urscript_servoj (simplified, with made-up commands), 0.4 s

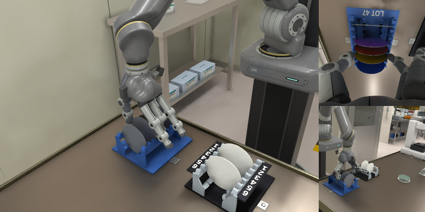R joints 27 30 9 104 -20 54 -119, 561 -187 102, 0 0 -100, 2 100 0, 93, tips 0 -61 176, 30 121 160, 0 55 178, -30 121 160. Torso joints 701. Camera 1040 309 605, -63 -56 -54, -64 77 -6
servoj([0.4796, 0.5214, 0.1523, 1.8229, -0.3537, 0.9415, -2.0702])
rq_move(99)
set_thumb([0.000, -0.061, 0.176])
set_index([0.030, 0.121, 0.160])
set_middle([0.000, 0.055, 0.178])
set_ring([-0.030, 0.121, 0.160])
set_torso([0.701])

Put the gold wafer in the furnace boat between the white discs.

servoj([0.4808, 0.5088, 0.1540, 1.8186, -0.3570, 0.9621, -2.0784])
rq_move(124)
set_thumb([0.000, -0.060, 0.176])
set_middle([0.000, 0.053, 0.178])
